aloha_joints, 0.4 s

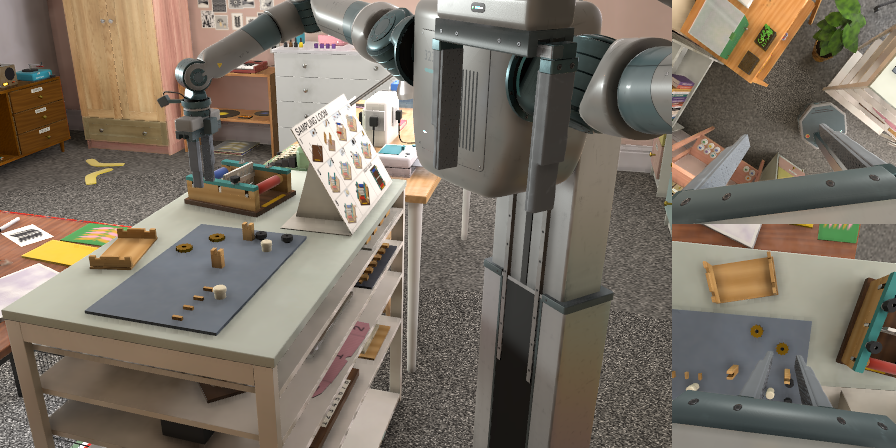R joints 40 99 -63 101 -87 66 52, 368 -686 166, 0 0 -100, -75 -66 0, 40. L joints 120 76 -81 123 -61 116 -125, 384 418 496, 0 0 -100, 0 -100 0, 128. Torso joints 854. Base. Camera 780 899 698, -41 -83 -38, -89 45 -2
[2.093, 1.319, -1.421, 2.151, -1.066, 2.019, -2.180, 1.00, 0.694, 1.733, -1.100, 1.761, -1.523, 1.158, 0.901, 0.31, 0.854, 0.000, 0.000, 0.000]

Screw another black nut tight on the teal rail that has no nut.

[2.092, 1.317, -1.422, 2.150, -1.068, 2.018, -2.181, 1.00, 0.616, 1.892, -1.329, 2.073, -1.663, 0.844, 0.953, 0.31, 0.855, 0.000, 0.000, 0.000]
